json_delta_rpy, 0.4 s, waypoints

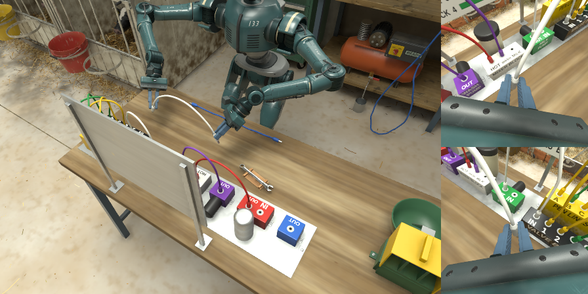R 600 -157 976, 68 39 -63, 66 -69 29, 14. L 601 176 978, 67 -40 -62, -67 -69 -28, 14. Base. Camera 1261 700 1889, -51 -40 -76, -55 83 -6

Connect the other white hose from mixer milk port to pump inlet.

{"right": {"position": {"x": 96.9, "y": 66.4, "z": -19.4}, "rotation": {"roll": 22.4, "pitch": -1.2, "yaw": -16.0}, "grip": 0.00}, "left": {"position": {"x": 96.6, "y": -60.0, "z": -17.8}, "rotation": {"roll": -22.5, "pitch": -0.3, "yaw": 16.2}, "grip": 0.00}, "base": {"forward": 0.0, "left": -0.1, "turn_left": 0.0}}
